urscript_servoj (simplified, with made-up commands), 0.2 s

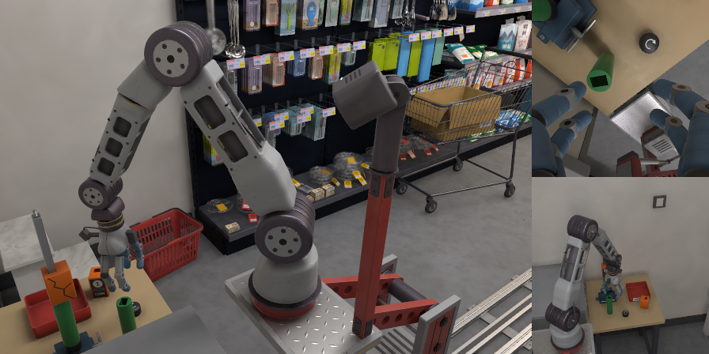R joints 43 24 127 0 34 89, 580 -275 200, -6 5 -100, -66 -75 0, 71, tips 18 -44 147, 18 43 147, -18 42 147, -18 -42 147. Torso joints 410. Camera 770 646 926, -50 -74 -46, -83 56 0
servoj([0.7422, 0.4201, 2.2161, -0.0067, 0.5882, 1.5534])
rq_move(111)
set_thumb([0.018, -0.044, 0.147])
set_index([0.018, 0.043, 0.147])
set_middle([-0.018, 0.042, 0.147])
set_ring([-0.018, -0.042, 0.147])
set_torso([0.410])

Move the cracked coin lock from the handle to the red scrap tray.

servoj([0.8084, 0.4691, 2.0169, 0.0222, 0.8540, 1.6397])
set_middle([-0.018, 0.043, 0.147])
set_ring([-0.018, -0.043, 0.146])
